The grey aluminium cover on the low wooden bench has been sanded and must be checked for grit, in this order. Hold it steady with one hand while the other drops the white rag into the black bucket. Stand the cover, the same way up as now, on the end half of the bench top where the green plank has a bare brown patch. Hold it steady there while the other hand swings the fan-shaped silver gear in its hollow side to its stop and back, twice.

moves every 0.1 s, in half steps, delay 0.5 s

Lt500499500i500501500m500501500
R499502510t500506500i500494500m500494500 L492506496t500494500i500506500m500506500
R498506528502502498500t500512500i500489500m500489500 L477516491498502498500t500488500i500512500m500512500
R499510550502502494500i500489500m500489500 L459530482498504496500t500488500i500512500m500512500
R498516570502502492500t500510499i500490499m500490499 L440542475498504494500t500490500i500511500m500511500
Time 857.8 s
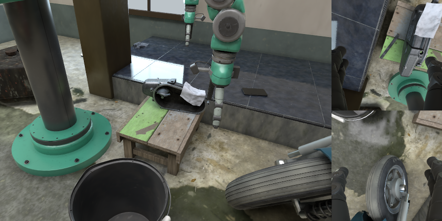C533 R538590389500600500512500599126t500425646i512574647m488574647e486487405 L532589561500600500488500401126t500575645i512426647m488426647e509461558

R495520586504502492500t500507500i500489500m500489500 L426552470496504494500t500493500i500509500m500509500
R493524595504504492500t500506500i500489500m500489500 L420556469496506492500t500495500i500504500m500504500
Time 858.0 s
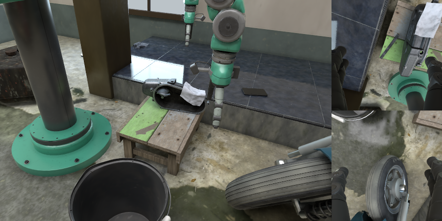C533 R538590389500600500512500599126t500426646i512572647m488572647e486487406 L531590560500600500488500401126t500573646i512428647m488428647e509461558

R496522596503504490500t500505500i500488500m500488500 L416560467496506492500t500495500i500504500m500504500
R496522596505504490500t500506500i500489500m500489500 L418560465496506492500t500498501i500506500m500506500
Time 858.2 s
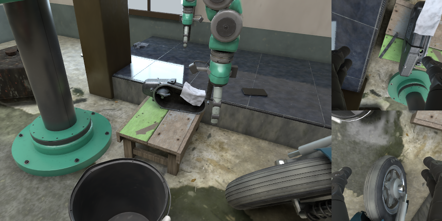C533 R538591394502600501513499599111t500435646i512564647m488564647e487484408 L527593559501600499486499401111t500565646i512437647m488437647e508463558

R494526599505504490500t500507500i500489500m500489500 L416560465496506492500t500503500i500502500m500502500
R494526599503504490500t500508500i500488500m500488500 L416560467494506494500t500499500
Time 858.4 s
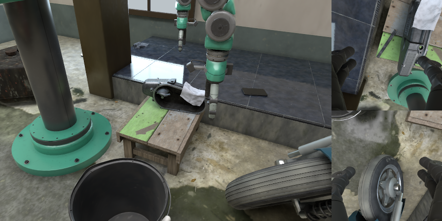C533 R537593404505600502514497599101t500440646i512558647m488558647e487482413 L520598555504600498485498401101t500560646i512442647m488442647e506467557

R496524598503504490500t500509500i500488500m500488500 L416560467494506494500t500491500i500506500m500506500
R496522596505504490500t500509500i500495500m500495500 L424562468496506492500t500498499i500499500m500499500e470580498
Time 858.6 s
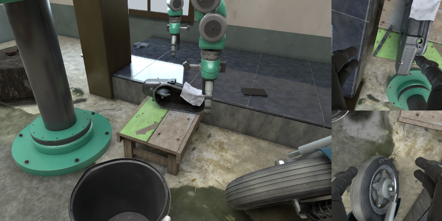C533 R537596414509600503516496599091t500443646i512551647m488551647e487481420 L511605552507600496482497402096t500557646i512444647m488444647e503472557

R494522599505504490500t500509500i500495500m500495500 L432566474498504494500t500495500i500503500m500503500
R498522596503504490500t500509500 L445568477498502496500t500503499i500496500m500496500
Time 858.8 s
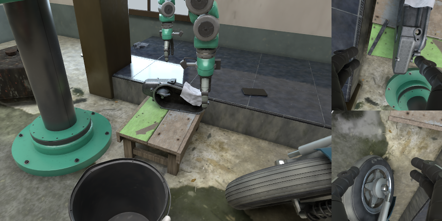C533 R536599425513599504517493598081t500447646i512545647m488545647e487481426 L502612548510599494480496402093t500557646i512447647m488447647e500480558

R496522598503502490500t500501500i500499500m500499500 L459558484498502496500
R494524599505502490500t500507499i500493499m500493499 L473542490
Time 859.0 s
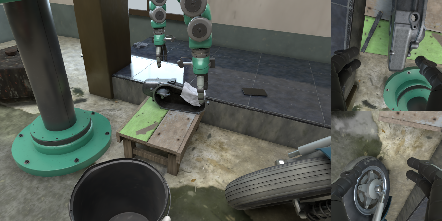C533 R536601436517598505518492598069t500452646i512538647m488538647e487481434 L493618544511599492477494403091t500555646i512447647m488447647e496488559

R492524599505504490500t500503500i500499500m500499500 L484524493
R496524596503504490500t500505500 L492510498
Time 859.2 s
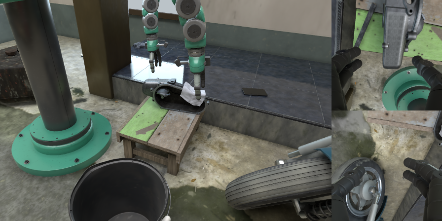C533 R535604447521598507520489597061t500457646i512536647m488536647e486483441 L485626540514599491476494403088t500553646i512449647m488449647e493497557

R496524598503504490500
R496524598505504488500
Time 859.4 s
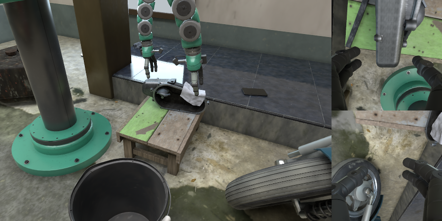C533 R534606458524597508520487597056t500461646i512534647m488534647e485484449 L481633539515598490475494403090t500554646i512447647m488447647e491505555

R494524599503504490500
R496524598503504490500
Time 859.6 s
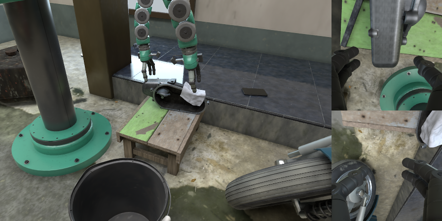C533 R534609469528596509521485597050t500463645i512531646m488531646e484487457 L479636538515598490475494403092t500555645i512446647m488446647e490508554

R494528597503504488500
R495536592503504488500
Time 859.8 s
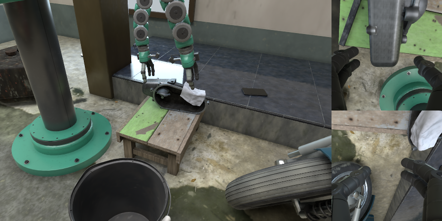C533 R533611479532594510522483596050t500465646i512532647m488532647e483489466 L478636538515598490475494403092t500555645i512446647m488446647e490508554

R497544578503504490500
R495556558502502492500
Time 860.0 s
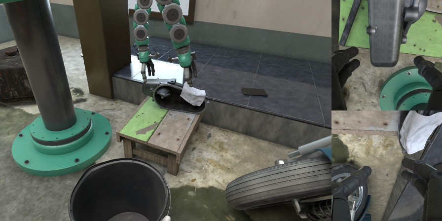C533 R532614490535593511522480595050t500466646i512532647m488532647e481492475 L479636538515598490475494403092t500555645i512446647m488446647e490508554

R496554540502502494500
R499540524502502494500
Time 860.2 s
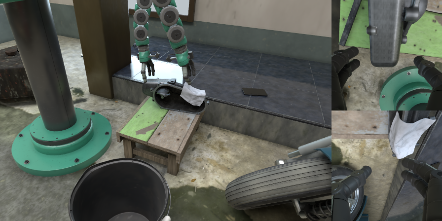C533 R532617501539591512523478595050t500466646i512532647m488532647e478497485 L479636538515598490475494403092t500555645i512446647m488446647e490508554

R497526512
hold
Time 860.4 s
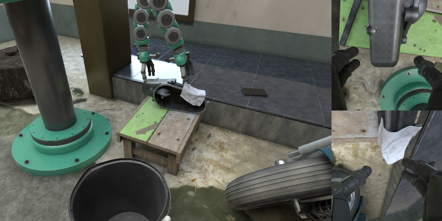C533 R531622510542590513524476594050t500466646i512533647m488533647e475503493 L479636538515598490475494403092t500555645i512446647m488446647e490508554

R500500502
hold
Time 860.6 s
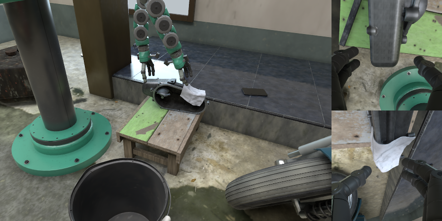C533 R531628515544589513524475594050t500466646i512533647m488533647e472510498 L479636538515598490475494403092t500555645i512446647m488446647e490508554

Lt500498500
R500504500 L500508500t500491500i500505500m500505500
